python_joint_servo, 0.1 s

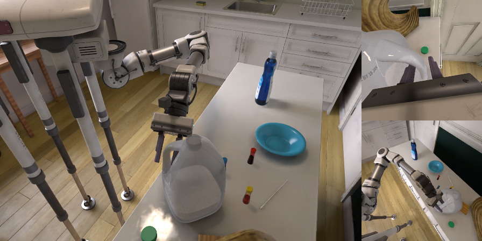R joints -11 101 80 128 78 37 -7, 374 -464 152, -36 -73 -58, -91 40 6, 34. Torso joints 623. Camera 335 -873 623, 15 76 -63, 98 -21 -1
arm.servo_j([-0.188, 1.754, 1.393, 2.230, 1.363, 0.651, -0.130])
arm.gripper.move(0.034)
torso.move(0.623)

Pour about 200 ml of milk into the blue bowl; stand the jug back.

arm.gripper.move(0.000)
